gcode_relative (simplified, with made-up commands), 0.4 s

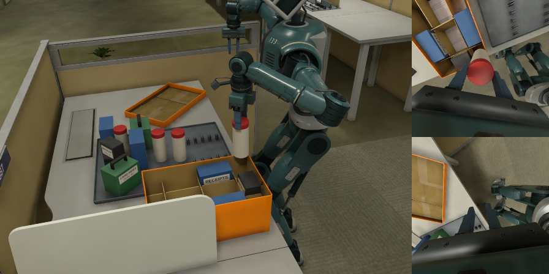R 274 -267 319, 1 0 -100, -100 0 -1, 26. L 257 428 319, -1 -3 -100, -34 -94 3, 55. Base. Camera 294 1526 949, 6 -84 -53, -100 -5 -4

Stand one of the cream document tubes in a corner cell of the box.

T2 G91 G1 X-2.8 Y7.2 Z-3.8 A-0.4 B0.3 C-0.3 S50.2
